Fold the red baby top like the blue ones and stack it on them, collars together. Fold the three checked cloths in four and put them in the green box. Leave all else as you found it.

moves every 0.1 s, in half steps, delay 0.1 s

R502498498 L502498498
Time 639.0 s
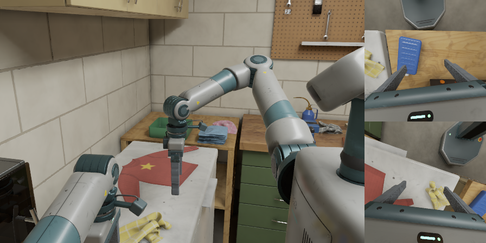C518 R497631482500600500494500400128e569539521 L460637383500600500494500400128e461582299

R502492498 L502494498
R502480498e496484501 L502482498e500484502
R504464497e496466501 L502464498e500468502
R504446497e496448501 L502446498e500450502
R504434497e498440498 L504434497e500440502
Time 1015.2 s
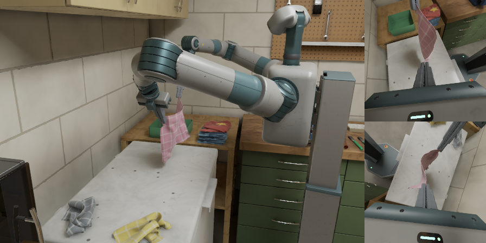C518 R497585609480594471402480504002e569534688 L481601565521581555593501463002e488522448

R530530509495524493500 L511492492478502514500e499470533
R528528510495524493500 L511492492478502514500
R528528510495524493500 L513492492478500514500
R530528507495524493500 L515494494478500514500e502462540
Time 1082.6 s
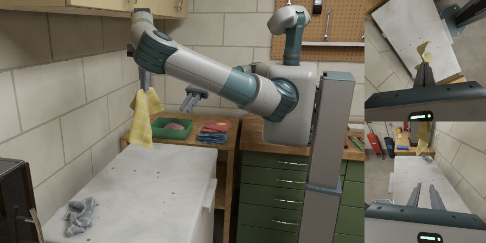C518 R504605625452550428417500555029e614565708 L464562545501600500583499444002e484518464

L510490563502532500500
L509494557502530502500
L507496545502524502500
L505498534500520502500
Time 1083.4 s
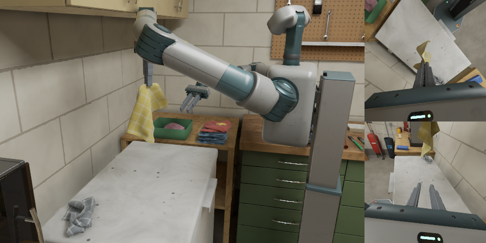C518 R504605625452550428417500555029e614565708 L466560560500600500566500425002e483513478

hold
hold
L501498496
L501500494
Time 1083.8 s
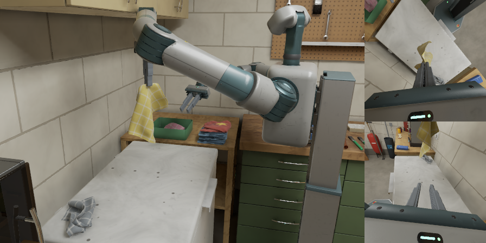C518 R504605625452550428417500555029e614565708 L466560560500600500566500425002e483513478

hold
L501500494
hold
hold
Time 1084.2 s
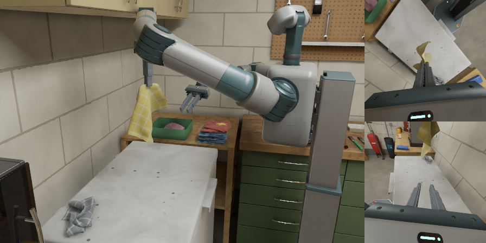C518 R504605625452550428417500555029e614565708 L466561559500600500566500425002e483514478

hold
L502498498
hold
hold
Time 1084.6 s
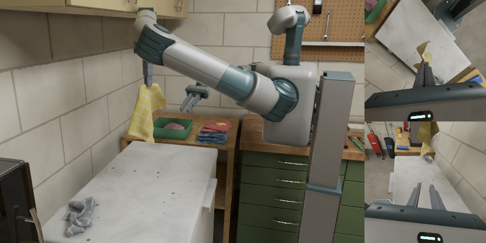C518 R504605625452550428417500555029e614565708 L466561559500600500566500425002e483514478

hold
hold
hold
hold
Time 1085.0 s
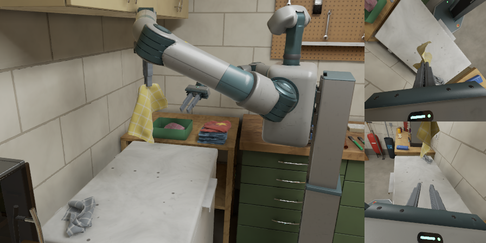C518 R504605625452550428417500555029e614565708 L466561559500600500566500425002e483514478

hold
hold
hold
hold
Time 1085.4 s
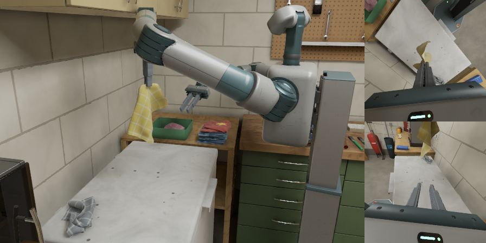C518 R504605625452550428417500555029e614565708 L466561559500600500566500425002e483514478

hold
hold
hold
hold
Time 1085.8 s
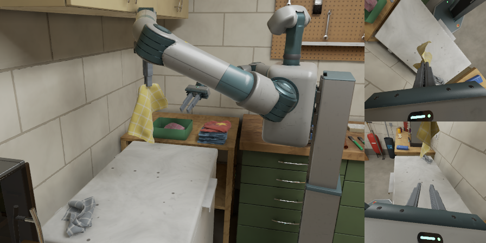C518 R504605625452550428417500555029e614565708 L466561559500600500566500425002e483514478

hold
hold
hold
hold
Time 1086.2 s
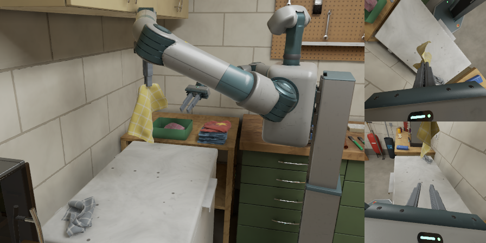C518 R504605625452550428417500555029e614565708 L466561559500600500566500425002e483514478

hold
R499498494498500500500 L504500497500494500500
R498498490496500503500 L506502497500488500500
R495496483494500503500 L510506498500480500500
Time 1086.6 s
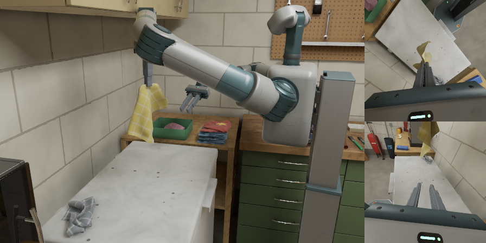C518 R504605625452550428417500555029e614565708 L466561559500600500567500426002e483514478

R493494479493500505500 L512508498500474500500
R490494473491500506500 L514510498500466500500
R487494472489500508500 L516512498500462500500
R489494469489500508500e483516497 L516512498500458500500e504492497
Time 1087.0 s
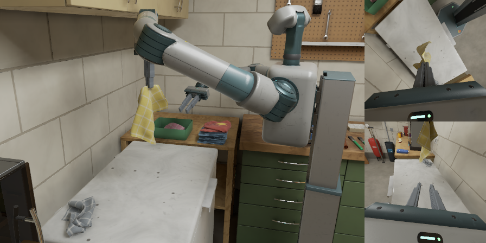C518 R502605622451545426417500555029e613567707 L468562559500600500578500437002e483513478

R489494469489500508500 L516512498502458500500e504492497
R489494469489500508500 L516512499502458500500e504492497
R487494470489502508503 L518514497502458500500
R487494470489502508500 L518514499500458500500
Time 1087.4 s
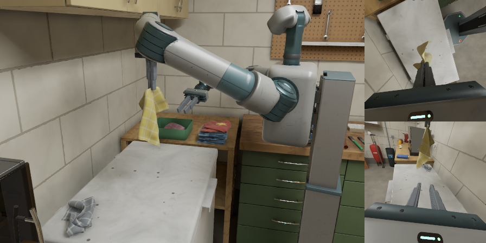C518 R500604617449538423417500555030e611570707 L470565559500600500591500458002e484512476

R487494470489500508500 L518514497500458500500
R489494469489500508500 L516512499500458500500
R489494469489500508500 L516512499500458500500
R489492469489500508500 L516512498500458498500
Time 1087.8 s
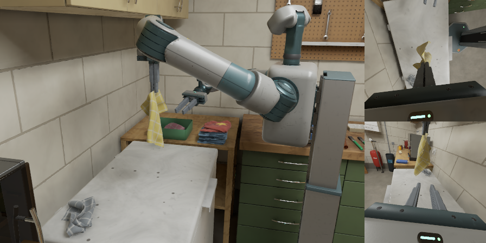C518 R497603612447531421417500556032e608574706 L473567560500600500598500482002e484511476

R487492468489500508500 L518512497500458500500
R487494470489500508500 L516512499500460500500
R487496470489500508500 L516512499500460500500e506490501
R489494469489500508500 L516514499500458500500
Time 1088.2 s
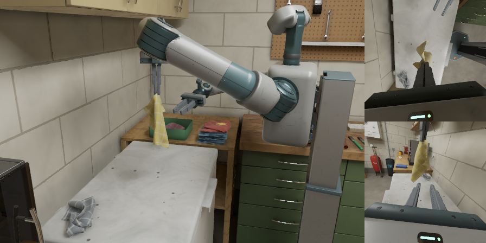C518 R495603608446523419417500556032e605580704 L475570560500600500600500506002e485510475

R489494469489500508500 L518514499500458500500
R489492469489502508500 L518512499500458500500
R489492469487502508500 L518512499502458500500
R487494470487500508500 L516512498500458500500
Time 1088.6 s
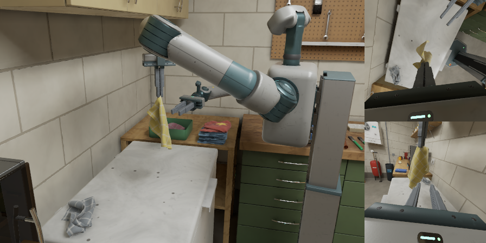C518 R493602603445516418417500556032e603586702 L478572560500600500595500531002e486508475

R487494470489500508500 L516514498500458500500
R487494470489500506500 L516512499500458500500
R489494469489500506500 L516512499500460500500
R489494471489500508500 L516512499500462500500e505488507
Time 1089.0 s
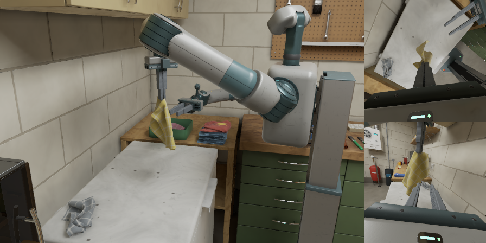C518 R490601598444508417417500556032e600594699 L480575560501600500585500553002e487507475

R490496473491500507500 L516510499500464500500
R493494479493502505500 L514508498500470500500
R495496483494500503500 L510506498500478500500
R498496488496500503500 L506504497500488500500
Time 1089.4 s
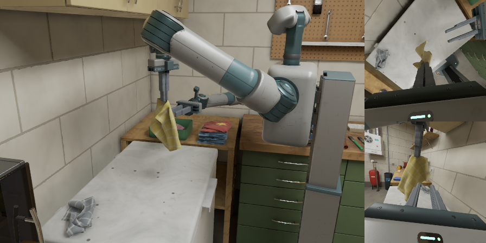C518 R488601594444502417417500556032e598601696 L483577560501600500572500569002e488505475

L504500499
hold
hold
hold
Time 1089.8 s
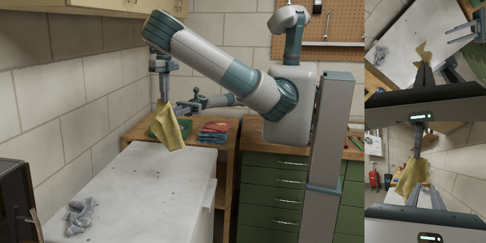C518 R488600593444500417417500556032e597603695 L483577560501600500570500572002e488504475

hold
hold
R502498498
L504498499
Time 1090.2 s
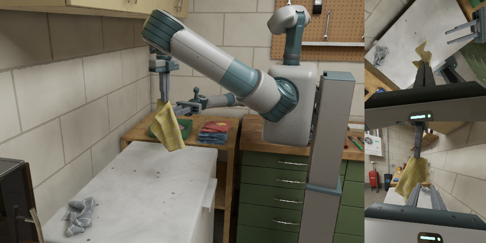C518 R488600593444500417417500556032e597603695 L483577560501600500570500572002e488504475

hold
hold
L502498498
hold
